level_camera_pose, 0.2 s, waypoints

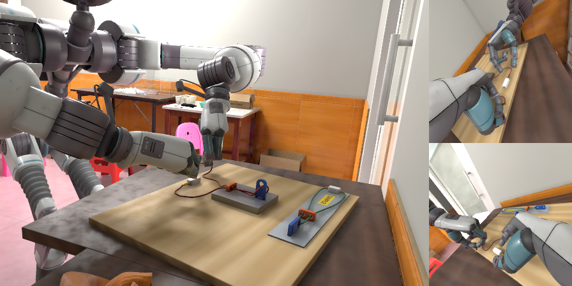R -61 234 720, 18 57 80, 98 -1 -21, 15, tips 22 33 153, 23 83 155, 9 55 93. L 1 262 835, -1 100 0, -14 0 99, 0, tips 24 -48 133, 28 -66 135, 9 -56 79. Base. Camera 1078, 1 24 97, 100 -6 0
R485558430518557580598499479015t500500500i500500500m500500500 L500565459499600500486500599000t500500500i500500500m500500500 B500500500

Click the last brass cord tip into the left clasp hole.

R485558430518557580598499479016 L501566458500600499462501592000t501496498i501506497
